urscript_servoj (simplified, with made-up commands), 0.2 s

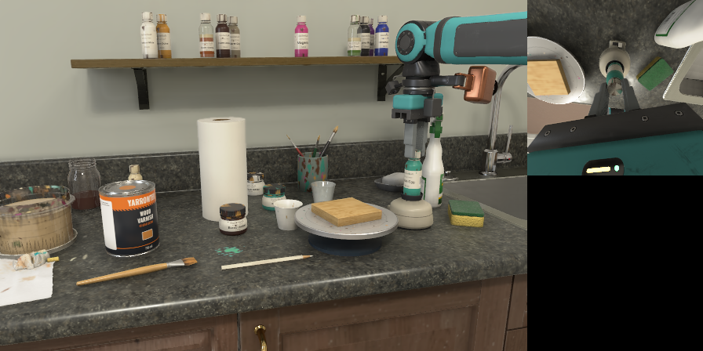R joints -4 -8 96 0 92 169, 565 34 164, 0 0 -100, 25 -97 0, 23. Camera -156 655 337, 91 -34 -24, -36 -93 -2
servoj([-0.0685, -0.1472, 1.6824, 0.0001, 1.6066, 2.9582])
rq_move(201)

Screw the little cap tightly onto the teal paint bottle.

servoj([-0.0685, -0.1478, 1.6795, 0.0019, 1.6069, 2.9565])
rq_move(255)
